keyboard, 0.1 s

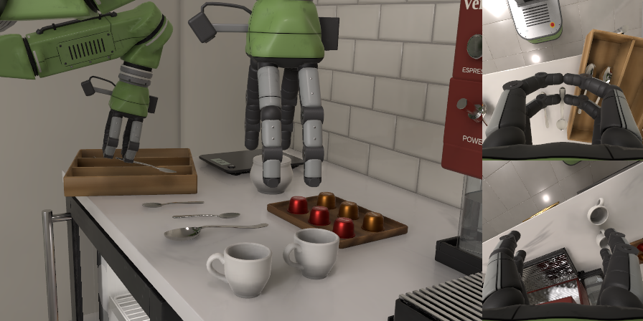R 41 128 558, 0 100 0, -10 0 99, 126, tips 18 -74 147, 18 74 147, -18 74 147, -18 -74 147. L -229 259 1037, -23 97 -8, -28 1 96, 0, tips 18 7 130, 18 -6 130, -18 -10 130, -18 10 130. Camera 340, 1 24 97, 100 -2 0

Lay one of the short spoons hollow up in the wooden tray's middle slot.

L> a11 f1 w25 e1 j1
